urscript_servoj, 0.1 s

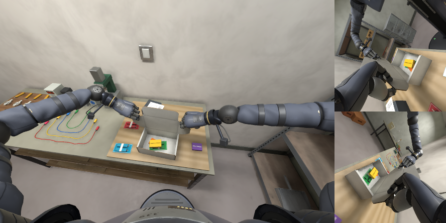R joints 96 55 -121 121 91 -15 -41, 450 -95 193, 36 19 -91, -5 98 18, 3, tips 13 33 123, 16 58 124, 6 44 72, -10 40 64, -21 39 57. L joints 76 55 -92 90 135 -60 -114, 511 176 193, 27 -35 -90, 54 83 -16, 8, tips 14 -29 125, 15 -62 125, 6 -43 74, -10 -40 66, -21 -39 59. Torso joints 776. Base. Head 0 49. Camera 129 1 685, 66 0 -75, 0 -100 0
servoj([1.6775, 0.9651, -2.1138, 2.1123, 1.5845, -0.2572, -0.7230]) # right
rq_move(247) # right
set_thumb([0.013, 0.033, 0.123]) # right
set_index([0.016, 0.058, 0.124]) # right
set_middle([0.006, 0.044, 0.072]) # right
set_ring([-0.010, 0.040, 0.064]) # right
set_little([-0.021, 0.039, 0.057]) # right
servoj([1.3351, 0.9584, -1.5980, 1.5665, 2.3567, -1.0549, -1.9974]) # left
rq_move(234) # left
set_thumb([0.014, -0.029, 0.125]) # left
set_index([0.015, -0.062, 0.125]) # left
set_middle([0.006, -0.043, 0.074]) # left
set_ring([-0.010, -0.040, 0.066]) # left
set_little([-0.021, -0.039, 0.059]) # left
set_torso([0.776])
set_base([0.000, 0.000, 0.0000])
set_head([-0.0009, 0.8514])

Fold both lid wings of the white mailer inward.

servoj([1.5863, 0.9929, -2.0175, 2.1700, 1.1266, -0.3133, -0.1746]) # right
rq_move(255) # right
set_thumb([0.016, 0.045, 0.120]) # right
set_index([0.018, 0.048, 0.121]) # right
set_middle([0.006, 0.044, 0.069]) # right
set_ring([-0.010, 0.040, 0.061]) # right
set_little([-0.020, 0.040, 0.054]) # right
servoj([1.3360, 1.0093, -1.6127, 1.6554, 2.3311, -0.9361, -1.8492]) # left
rq_move(252) # left
set_thumb([0.016, -0.035, 0.123]) # left
set_index([0.016, -0.055, 0.123]) # left
set_middle([0.006, -0.043, 0.073]) # left
set_ring([-0.010, -0.040, 0.065]) # left
set_little([-0.021, -0.039, 0.058]) # left
set_base([0.000, 0.000, -0.0001])
set_head([0.0017, 0.8505])
